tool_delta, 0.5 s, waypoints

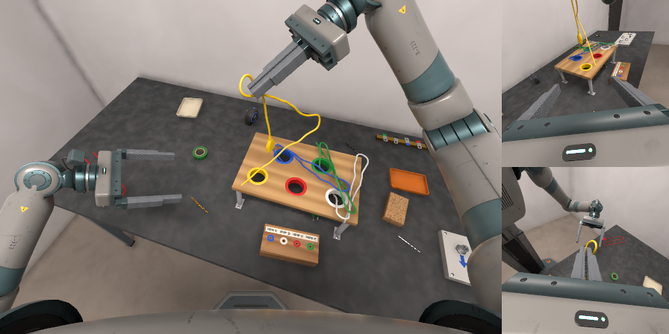R 12 275 387, -76 56 -33, -40 0 92, 3. L -206 498 323, 87 41 28, 31 0 -95, 128. Base. Head 0 54. Camera 744, 0 82 58, 100 0 0

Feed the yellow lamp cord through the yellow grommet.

R491498515503500498497 L500500500 B500500500 E500499
